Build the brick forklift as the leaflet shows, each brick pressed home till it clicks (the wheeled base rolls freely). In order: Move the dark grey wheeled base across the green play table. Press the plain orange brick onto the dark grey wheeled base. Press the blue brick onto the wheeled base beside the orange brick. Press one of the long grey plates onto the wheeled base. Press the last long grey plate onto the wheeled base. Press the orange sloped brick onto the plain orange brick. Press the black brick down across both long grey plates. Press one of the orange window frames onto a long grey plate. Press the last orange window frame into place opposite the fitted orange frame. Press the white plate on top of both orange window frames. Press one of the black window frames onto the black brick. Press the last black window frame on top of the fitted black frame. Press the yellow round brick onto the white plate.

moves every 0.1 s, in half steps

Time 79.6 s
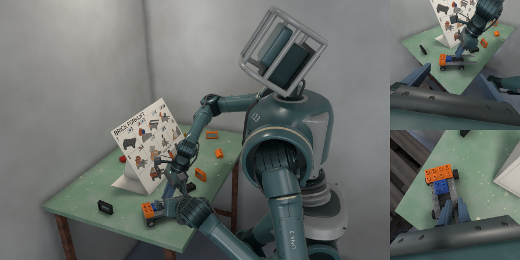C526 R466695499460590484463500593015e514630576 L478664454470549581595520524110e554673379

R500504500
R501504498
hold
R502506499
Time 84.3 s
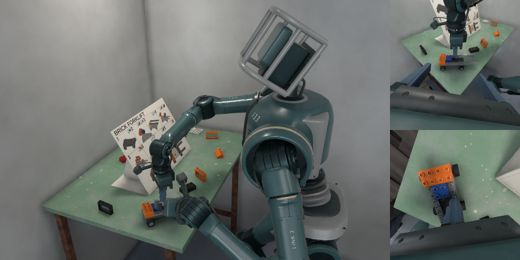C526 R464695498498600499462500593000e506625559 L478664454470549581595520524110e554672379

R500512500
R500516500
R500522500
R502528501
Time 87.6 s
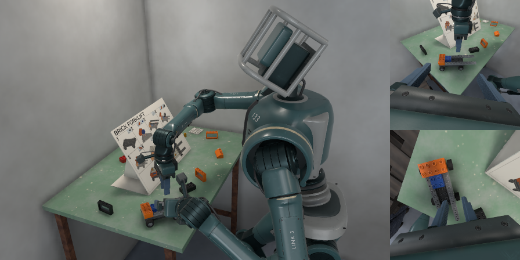C526 R468686504496600498464500593032e507621566 L478664454470549582595520524110e554672379

R552494593496508509500
R555502597497508511540
R555504597497506511540
R556504598496506509540e584494596
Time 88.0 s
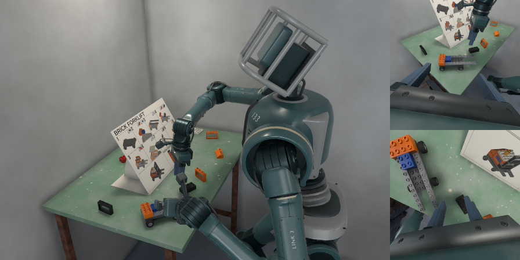C526 R480685524487599496469500595049e521620588 L478664454470549582595520524110e554672379

R556504598496508509538e592492588
R556504598496508509500e603492583
R556504598498508509500e611494574
R554506599499508511500e618492564
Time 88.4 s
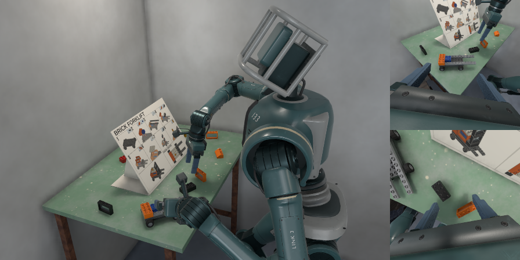C526 R490686542481598494474500596080e542618605 L478664454470549582595520524110e554672379

R554506599499506511500
R554504599497506511500
R556504598498508509500
R556502600498508509500
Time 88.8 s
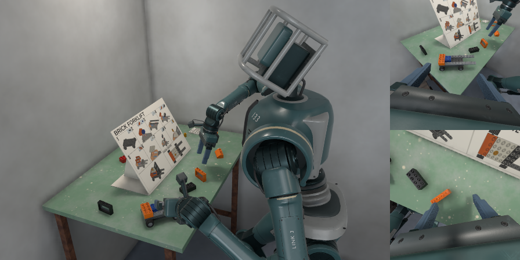C526 R503687564472596494479500598082e571617614 L478664454470549582595520524110e554672379

R556504600499508511500
R556504600499508511500
R556504598499508511500
R553504597499508511500
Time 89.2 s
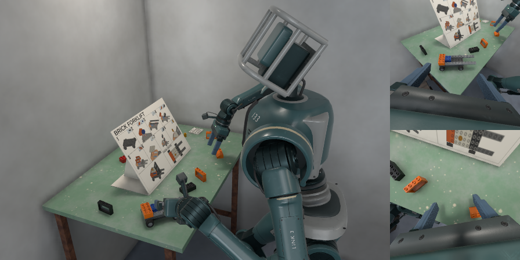C526 R515688585464593494485500599082e599613612 L478664454470549582595520524110e554672379

R551510589498506509500
R543518577500506508500e566492475
R531528558500504506500
R521534538499502504500
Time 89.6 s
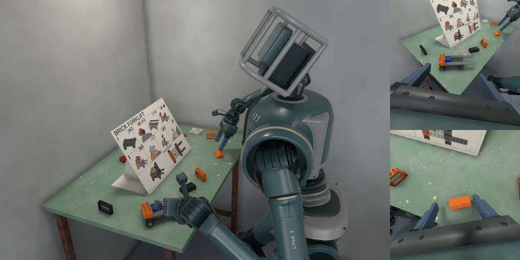C526 R523692599458591495488500599082e614611606 L479664454470549582595520524110e554672379

R512532519
R504524507
hold
R500504500
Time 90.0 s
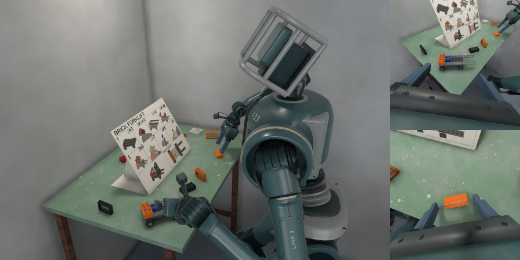C526 R524696600458591495488500599082e613611607 L478664454470549581595520524110e554672379

hold
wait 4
R500514500
R498526499
R498532499499502498500
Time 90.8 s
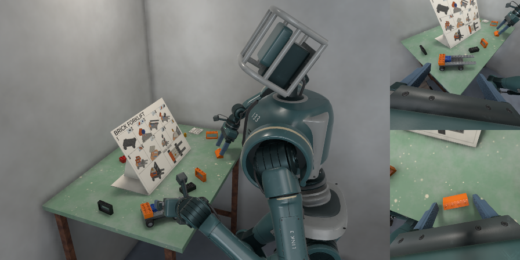C526 R524699600458591495488500599082e612611607 L478664454470549581595520524110e554672379

R498526499499502498490
R500520500500500500500
R500514500
hold
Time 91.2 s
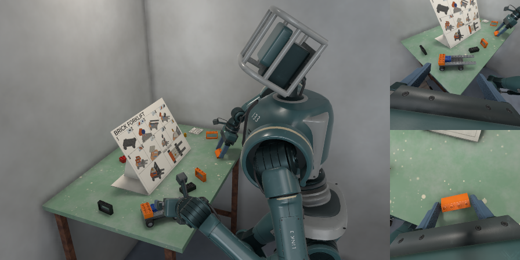C526 R524703600459591495489500599072e609612609 L478664454470549581595520524110e554672379

R500502500
hold
R500500500500500500460
R500500500500500500460
R500500500500500500460
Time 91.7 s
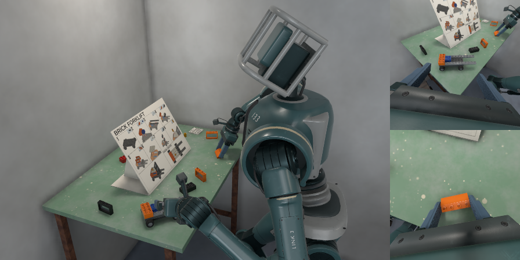C526 R524703600459591495489500599063e609612609 L478664454470549581595520524110e554672379

R500500500500500500460
R500500500500500500490
R500500500500500500490
R500500500500500500490
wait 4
R500476500
R499450496
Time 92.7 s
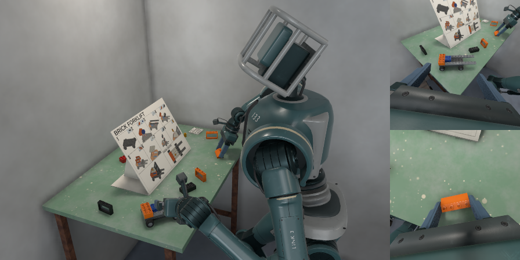C526 R524702600459591495489500599063e610611608 L478664454470549581595520524110e554672379

R488430479500498500500
R473426458
R456440434500496500500
R446460416500494500500
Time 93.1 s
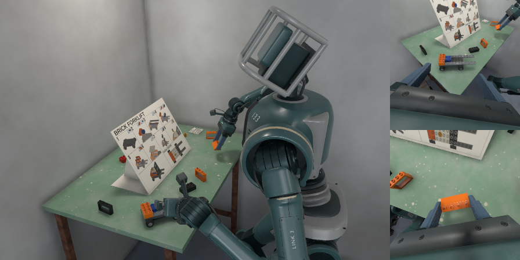C526 R519688592459591494487500599063e610611608 L479664454470549582595520524110e554672379

R441478405500494500500
R439488403500494500500
R439494403498494501500
R439496403498494501500e380512516
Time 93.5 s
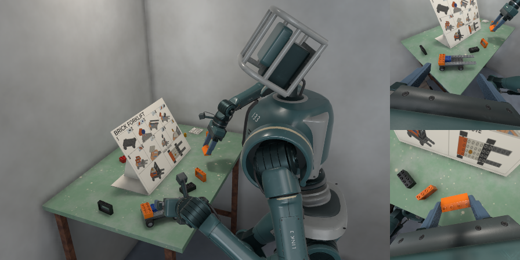C526 R506685573459591493483500598063e591615614 L478664454470549581595520524110e554672379

R439498403500494500500
R439498405501494502500
R441498403498494501500
R441496403498494501500
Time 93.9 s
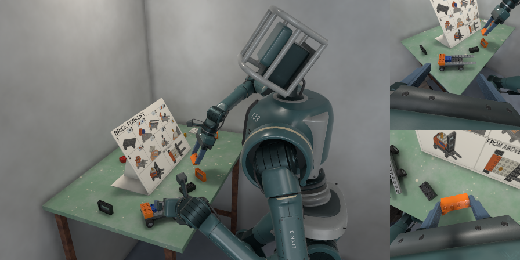C526 R493684553459591491478500598063e564618613 L478664454470549581595520524110e554672379

R441496403500494500500e376508459
R441498403500494500500
R441496403500492500500
R441496403498492501500
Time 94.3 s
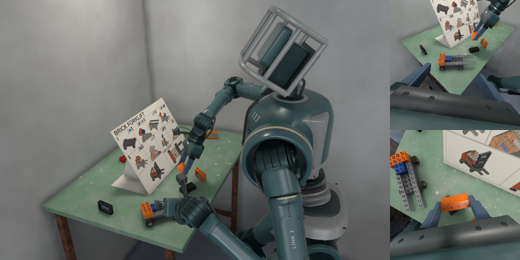C526 R480684533460591489474500597063e538620603 L478664454470549581595520524110e554672379

R441496403499494502500
R441498405500494500500e415504423
R441496405500494500500e422500418
R439496405500494500500e432502418
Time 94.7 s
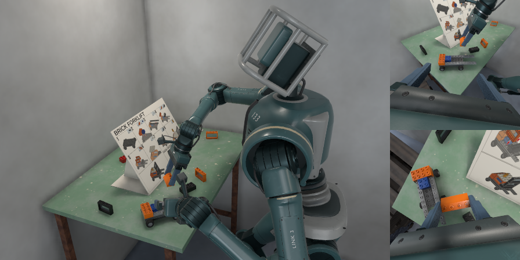C526 R467683513461591488470500595063e520621587 L478664454470549581595520524110e554672379

R441496405498494501500e438504410
R444498406499494502500
R448502415499494502500
R457510429500494500500
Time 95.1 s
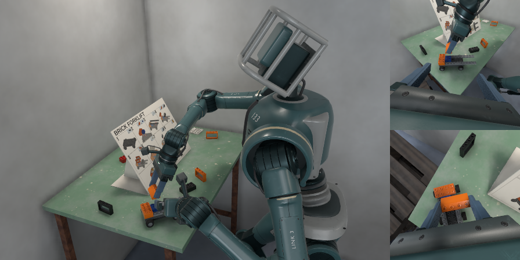C526 R455683494461591486466500594063e509623568 L478664454470549581595520524110e554673379

R467518449
R478526467
R489524482
R496518493
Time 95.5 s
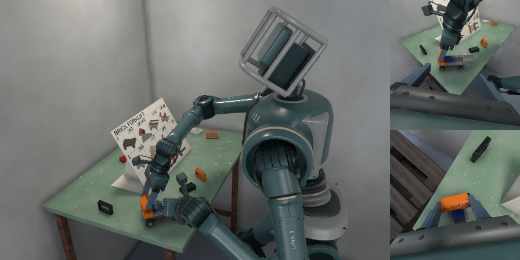C526 R450688486462591485464500593063e506626559 L478664454470549581595520524110e554673379

R498510501
hold
hold
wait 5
R502502499
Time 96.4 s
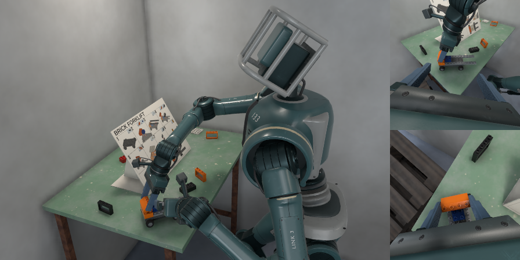C526 R450689486461591485464500593063e506626559 L478664454470549581595520524110e554673379

R502504499
R502506499
R500506500
hold
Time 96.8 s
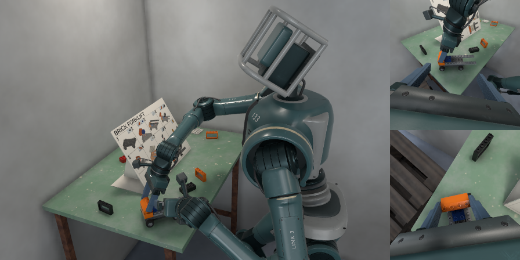C526 R450690486461591485464500593063e506627559 L478664454470549581595520524110e554673379

R500504500
hold
R500504500
R501504498
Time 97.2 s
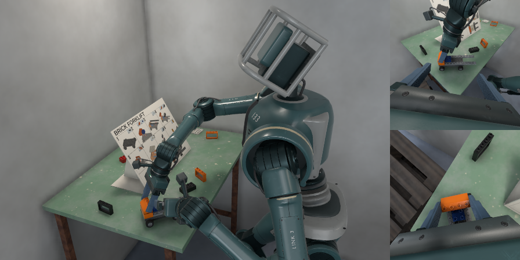C526 R450690486461591485464500593063e506627559 L479664454470549581595520524110e554673379

R502504499
R500506500
R500512500
R502520501501498498500
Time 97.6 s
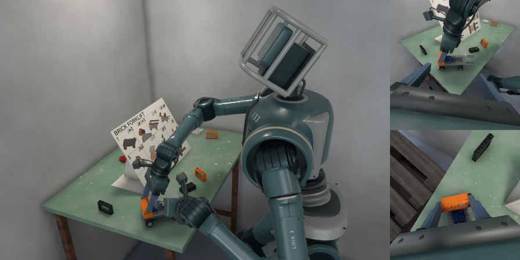C526 R450690486461591485464500593063e506627559 L479664454470549581595520524110e554673379

R504528501503498495500
R504534501502500493500
R504536501504500493500
hold
